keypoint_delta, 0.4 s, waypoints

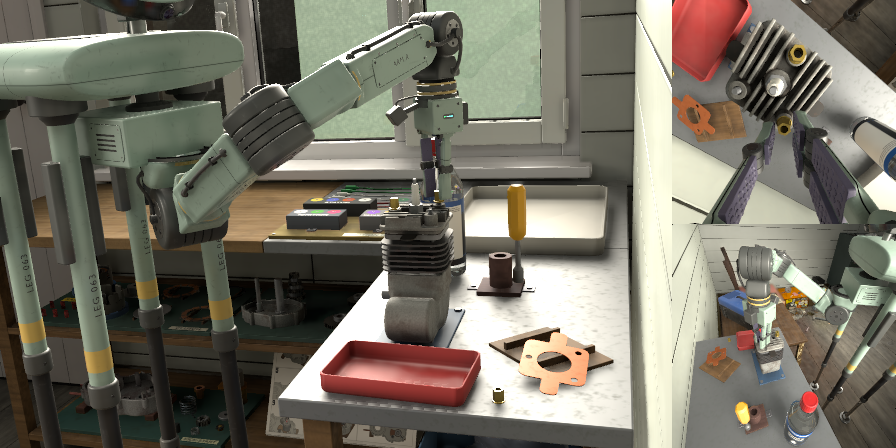R 150 301 1303, 0 100 0, -28 0 96, 20. Base. Camera 536, -2 26 97, 100 8 0

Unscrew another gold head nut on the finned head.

R500500496464501506534501494 B500500500
